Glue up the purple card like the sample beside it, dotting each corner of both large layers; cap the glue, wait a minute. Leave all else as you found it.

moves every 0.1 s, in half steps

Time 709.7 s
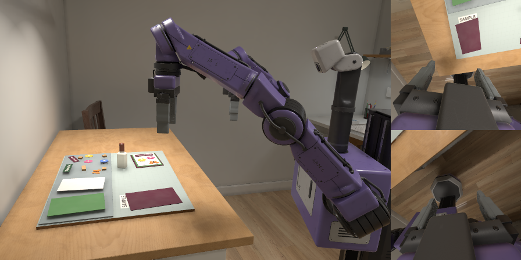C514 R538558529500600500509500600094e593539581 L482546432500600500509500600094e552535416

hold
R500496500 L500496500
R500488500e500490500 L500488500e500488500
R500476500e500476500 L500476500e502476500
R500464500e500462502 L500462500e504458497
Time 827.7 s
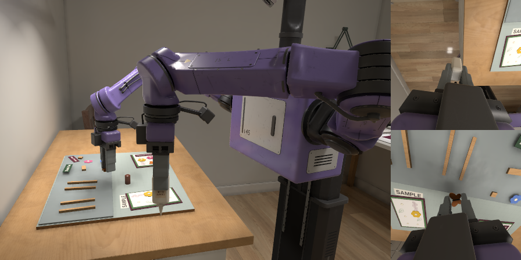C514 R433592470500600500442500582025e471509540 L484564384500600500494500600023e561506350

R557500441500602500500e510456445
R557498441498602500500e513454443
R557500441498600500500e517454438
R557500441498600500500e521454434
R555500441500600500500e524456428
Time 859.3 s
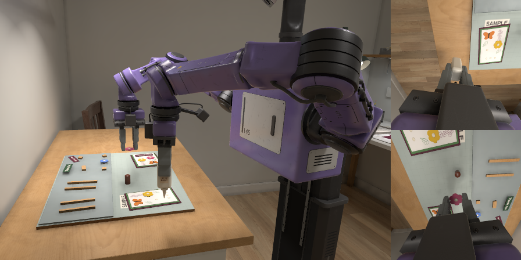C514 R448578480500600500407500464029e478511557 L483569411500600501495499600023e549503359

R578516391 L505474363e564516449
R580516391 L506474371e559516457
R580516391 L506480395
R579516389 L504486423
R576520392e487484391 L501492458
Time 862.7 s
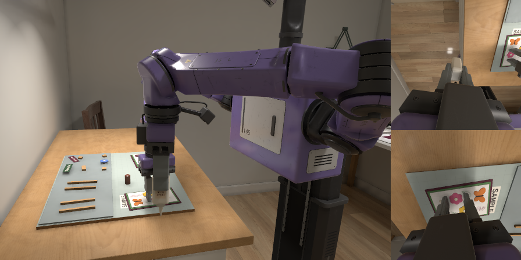C514 R475602444500600500407500463035e468510519 L484564384500600500494500600023e561506350

R500496500500500500477
R500500500
R500502500
R500506500
R500508500
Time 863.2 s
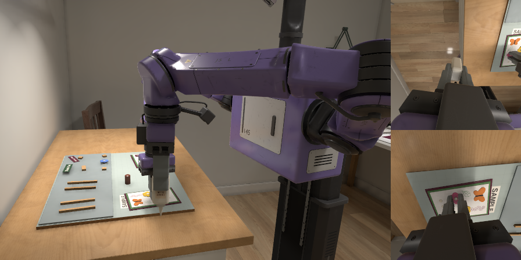C514 R474602444500600500407500463012e469510519 L484564384500600500494500600023e561506350

hold
hold
hold
hold
hold
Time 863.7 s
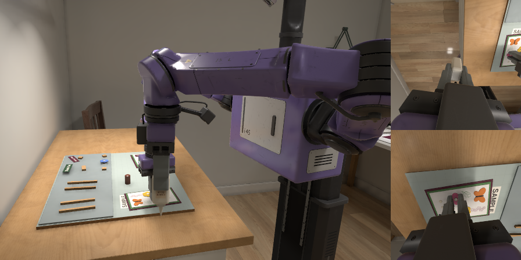C514 R474603444500600500407500463012e468511519 L484564384500600500494500600023e561506350

hold
hold
hold
hold
hold
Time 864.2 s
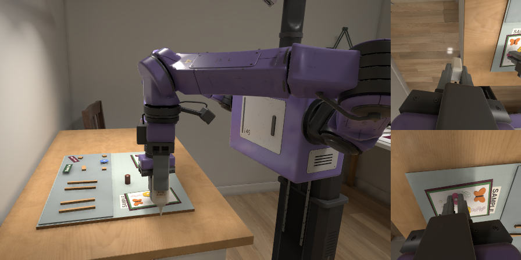C514 R474603444500600500407500463012e468511519 L484564384500600500494500600023e561506350

hold
hold
hold
hold
hold
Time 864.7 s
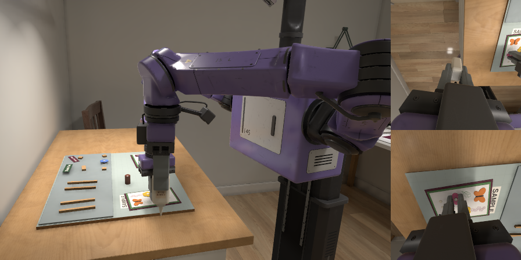C514 R474603444500600500407500463012e468511519 L484564384500600500494500600023e561506350

hold
hold
R500488500
R498472502
R487450511500504500500e508480527
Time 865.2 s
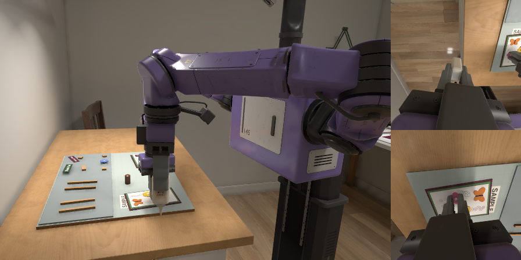C514 R474601444500600500407500463012e469510519 L484564384500600500494500600023e561506350

R472438524500512500540e510478543
R446448549500522500540e507488564
R423470566500532500540
R406490582500538500529
R399498586500542500500
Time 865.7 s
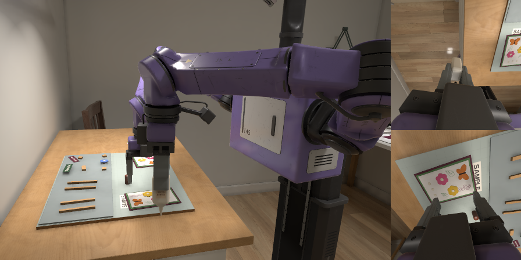C514 R463592454500600500402500478081e470507532 L484564384500600500494500600023e561506350

R397498589500542500500e510514571
R397500589502542500500e509518563
R397500589502542500500e509518557
R397500589502542500500e510514547
R397500589500542502500e509514541
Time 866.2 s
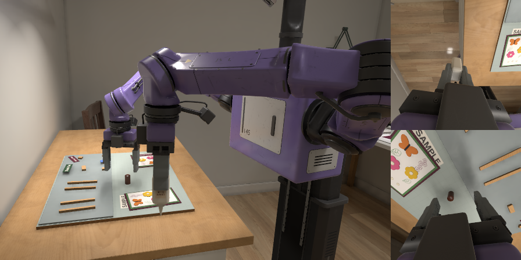C514 R441592472501600500400501509081e472510546 L484564384500600500494500600023e561506350

R397500589500542502500e507516534
R397500589500542502500e504516526
R397500589502542500500e501516516
R397500589502542500500e496516506
R397500587502542500500e494518498
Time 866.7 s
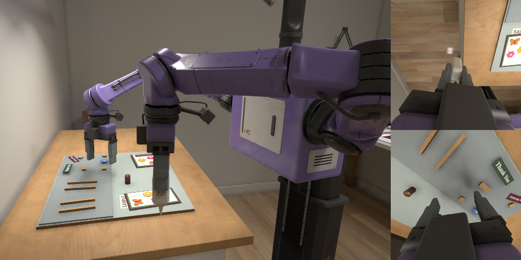C514 R419592491501600500408501539081e473514551 L484564384500600500494500600023e561506350

R397500587500542502500e491518493
R399500586500542502500e487520483
R397498589500542502500e482522473
R399498586502542502500e477528462
R404500580502540502500
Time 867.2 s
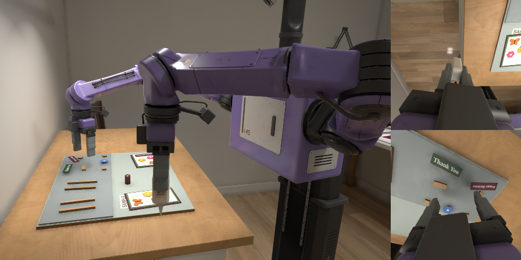C514 R397592510501600500424501565081e470518547 L484564384500600500494500600023e561506350

R415502571500534502500
R438506549500524502500
R462510529500514502500
R483510511
hold
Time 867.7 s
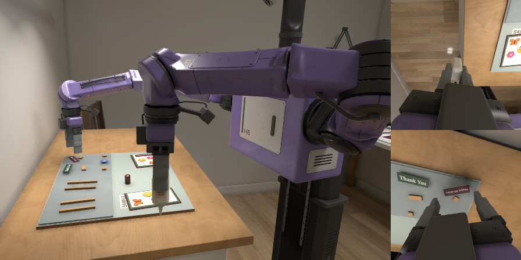C514 R385593521500600500437500578081e466526538 L484564384500600500494500600023e561506350

hold
hold
R500510500
R498522500
R498538500
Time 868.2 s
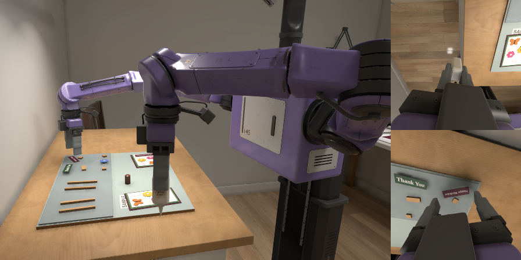C514 R385596521500600500437500577081e466526538 L484564384500600500494500600023e561506350

R496546498
R498544498
R500534498
R500518500
hold
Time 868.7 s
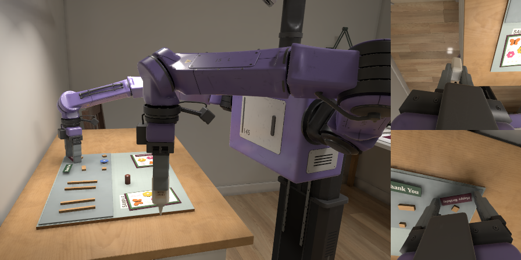C514 R384603520500600500437500577081e465530536 L484564384500600500494500600023e561506350

R500502500
hold
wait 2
R500500500500500500497
hold
R500500500500500500497
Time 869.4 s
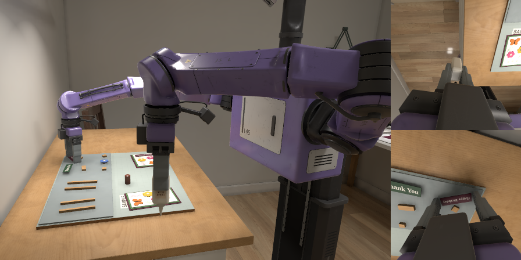C514 R384603520500600500437500577075e465531536 L484564384500600500494500600023e561506350

hold
R500500500500500500497
hold
R500500500500500500497
hold
R500498500
R500484500
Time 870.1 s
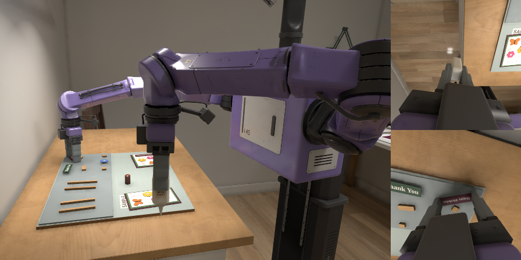C514 R384603520500600500437500577071e465531536 L484564384500600500494500600023e561506350

R504466498500498500500
R515444491500490500500
R532434479500476500500
R559446459500452500500e527446562
R584470441500430500500e532456572
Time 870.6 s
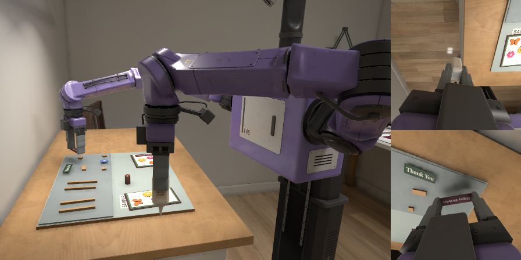C514 R390593516500600500425500566071e467522541 L484564384500600500494500600023e561506350

R605490427500414500500e532468572
R614498419500406498500e531478560
R618500416500402498500e526486548
R620500416500402498500e519494537
R620500416500402498500e514496527
